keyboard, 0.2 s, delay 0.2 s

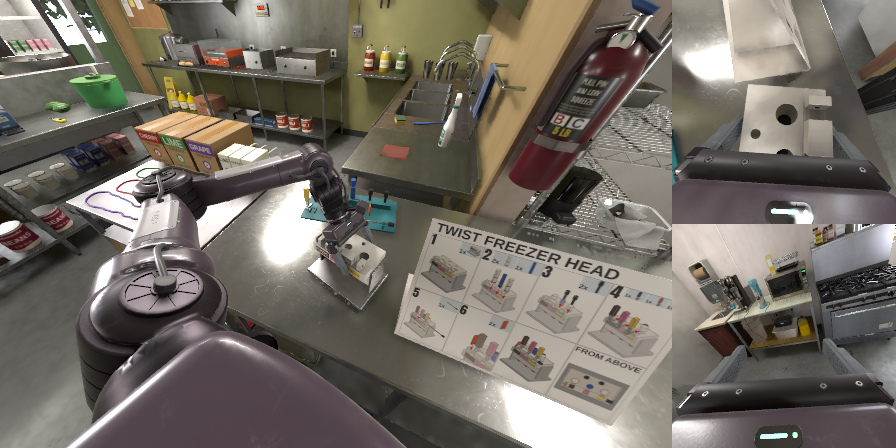R 537 160 -462, 95 26 -17, -23 24 -94, 110. L 63 493 382, 43 83 -36, -65 1 -76, 110. Base. Head 40 44. Camera 612, 0 69 72, 100 0 0

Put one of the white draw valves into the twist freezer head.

L> a4 r23 w2 q1
